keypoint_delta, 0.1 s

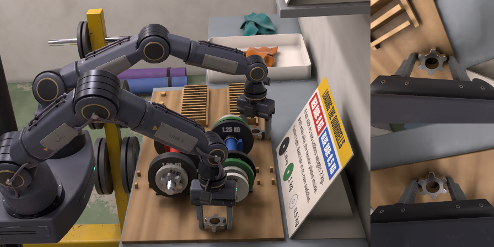R 5 988 1228, 0 100 0, -99 0 14, 61. L 154 987 1668, 0 100 0, 83 0 -56, 70. Base. Camera 1853, -4 49 87, 100 7 0

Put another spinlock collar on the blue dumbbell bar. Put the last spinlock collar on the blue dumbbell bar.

R500500500482500502517500497 L500500500478500515521500485 B500500500
